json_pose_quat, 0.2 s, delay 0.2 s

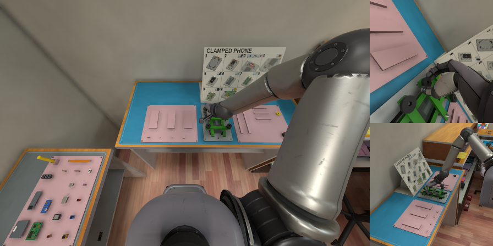R 488 -119 57, -1 0 -100, 98 19 0, 24, tips 12 20 104, 20 56 104, 5 57 105, -9 36 47. Base. Head 0 59. Camera 118 -2 601, 52 0 -86, 0 -100 0
{"arm": {"position": [0.488, -0.119, 0.057], "rotation": [0.002, -0.638, -0.770, 0.001], "gripper": 0.024, "thumb": [0.012, 0.020, 0.104], "index": [0.020, 0.056, 0.104], "middle": [0.005, 0.057, 0.105], "ring": [-0.009, 0.036, 0.047]}, "base": [0.000, 0.000, 0.000], "head": [0.002, 1.029]}

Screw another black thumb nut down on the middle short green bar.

{"arm": {"position": [0.488, -0.121, 0.057], "rotation": [-0.002, -0.150, -0.989, 0.000], "gripper": 0.029, "thumb": [0.012, 0.018, 0.104], "index": [0.020, 0.058, 0.104], "middle": [0.005, 0.059, 0.105]}}
